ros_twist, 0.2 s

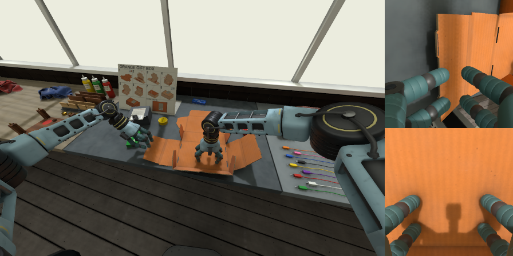R 489 -30 17, 0 0 -100, 0 -100 0, 64, tips 19 -39 131, 19 42 131, -19 42 131, -19 -41 131. L 511 269 59, -1 -55 -84, -1 -84 55, 12, tips 19 21 131, 19 -7 127, -19 -6 126, -19 21 131. Base. Head 6 43. Camera 132 9 537, 73 7 -68, 10 -100 0

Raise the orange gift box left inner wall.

right_twist: {linear: {x: 0.000, y: 0.003, z: 0.000}, angular: {x: 0.00, y: 0.00, z: 0.00}}
right_gripper: {position: 0.063}
right_thumb: {thumb_x: 0.000, thumb_y: 0.000, thumb_z: 0.000}
right_index: {index_x: 0.000, index_y: 0.000, index_z: 0.000}
right_middle: {middle_x: 0.000, middle_y: 0.000, middle_z: 0.000}
right_ring: {ring_x: 0.000, ring_y: 0.000, ring_z: 0.000}
left_twist: {linear: {x: -0.003, y: 0.011, z: -0.002}, angular: {x: 0.00, y: 0.00, z: 0.00}}
left_gripper: {position: 0.019}
left_thumb: {thumb_x: 0.000, thumb_y: 0.000, thumb_z: 0.000}
left_index: {index_x: 0.000, index_y: -0.042, index_z: 0.008}
left_middle: {middle_x: 0.000, middle_y: -0.038, middle_z: 0.015}
left_ring: {ring_x: 0.000, ring_y: 0.000, ring_z: 0.000}
cmd_vel: {linear: {x: 0.000, y: -0.002}, angular: {z: 0.00}}
head: {pan: 0.00, tilt: 0.00}
